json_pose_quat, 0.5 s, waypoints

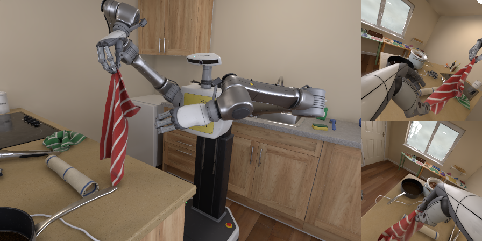R 672 -26 1349, 1 16 -99, 100 -3 1, 0, tips 17 42 136, 26 55 136, 7 54 136, -11 51 131. L 652 216 1198, -18 -86 -48, -98 22 -2, 42, tips 14 -22 134, 25 -80 135, 6 -80 135, -11 -81 131. Base. Camera 1162 657 1400, -77 -58 -28, -61 79 4
{"right": {"position": [0.672, -0.026, 1.349], "rotation": [0.052, -0.715, -0.694, -0.060], "gripper": 0.000, "thumb": [0.017, 0.042, 0.136], "index": [0.026, 0.055, 0.136], "middle": [0.007, 0.054, 0.136], "ring": [-0.011, 0.051, 0.131]}, "left": {"position": [0.652, 0.216, 1.198], "rotation": [0.393, 0.535, -0.673, 0.325], "gripper": 0.042, "thumb": [0.014, -0.022, 0.134], "index": [0.025, -0.080, 0.135], "middle": [0.006, -0.080, 0.135], "ring": [-0.011, -0.081, 0.131]}, "base": [0.000, 0.000, 0.000]}

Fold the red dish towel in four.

{"right": {"position": [0.664, -0.033, 1.353], "rotation": [-0.002, -0.707, -0.707, -0.002], "thumb": [0.019, 0.062, 0.129], "index": [0.023, 0.044, 0.132], "middle": [0.006, 0.049, 0.133], "ring": [-0.011, 0.052, 0.131]}, "left": {"position": [0.642, 0.204, 1.150], "rotation": [0.411, 0.560, -0.612, 0.378], "thumb": [0.014, -0.021, 0.134]}}
